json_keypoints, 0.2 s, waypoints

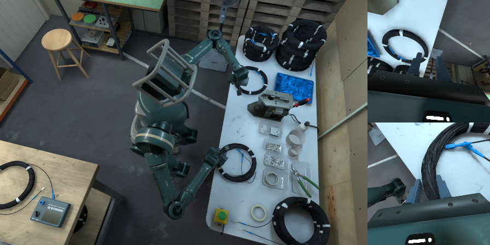R 392 -65 772, 29 58 -77, 90 -45 0, 35. L 390 351 917, 2 42 -91, -100 2 -1, 33. Base. Camera 276 -542 2053, -11 43 -90, 97 24 0
{"right": {"points": [357.2, -133.9, 863.6, 367.0, -52.5, 771.7, 416.3, -77.0, 771.7]}, "left": {"points": [388.1, 300.3, 1026.2, 363.7, 351.4, 917.1, 417.2, 350.3, 917.7]}, "base": [0.0, 0.0, 0.000]}

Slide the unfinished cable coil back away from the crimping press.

{"right": {"points": [362.0, -157.7, 863.1, 387.4, -83.5, 771.7, 405.4, -92.3, 771.7]}, "left": {"points": [388.3, 300.4, 1026.1, 363.9, 351.6, 917.1, 417.4, 350.5, 917.7]}, "base": [0.2, 0.0, 0.000]}
